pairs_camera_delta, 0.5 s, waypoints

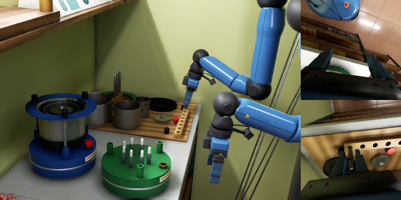R 174 4 1810, -25 89 37, -13 35 -93, 26. L 195 218 1180, -11 93 36, -8 35 -93, 94. Base. Camera 719, 5 -93 -36

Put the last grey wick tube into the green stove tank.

R: grip=-26 | L: position x=+0 y=+0 z=+0
